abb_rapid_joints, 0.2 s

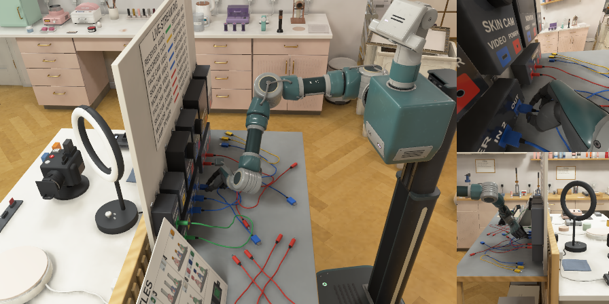R joints 89 8 -125 80 -123 98 21, 626 -96 52, 69 -18 -70, -25 -97 1, 4, tips 14 34 123, 16 63 125, 6 44 71, -10 40 63, -21 39 57. Torso joints 733. Base. Camera 644 990 972, -7 -81 -58, -99 11 -3
MoveAbsJ [89.1,8.3,-124.9,80.3,-123.4,98.2,20.9], vmax, fine, tool0;
g_MoveTo 4.2;
Set_thumb [13.5,34.5,123.1];
Set_index [16.3,63.5,125.4];
Set_middle [6.2,43.9,71.1];
Set_ring [-9.6,39.8,62.9];
Set_little [-20.9,39.2,56.9];
Set_torso [733.4];
Set_base [0.0,0.0,0.0];

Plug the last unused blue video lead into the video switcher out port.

MoveAbsJ [89.0,8.0,-124.9,78.6,-123.7,97.3,20.0], vmax, fine, tool0;
g_MoveTo 0.0;
Set_thumb [18.9,61.5,111.1];
Set_index [21.1,31.9,110.5];
Set_middle [6.2,43.9,68.9];
Set_ring [-9.6,40.1,60.6];
Set_little [-20.4,39.7,54.9];
Set_base [0.2,0.0,0.0];
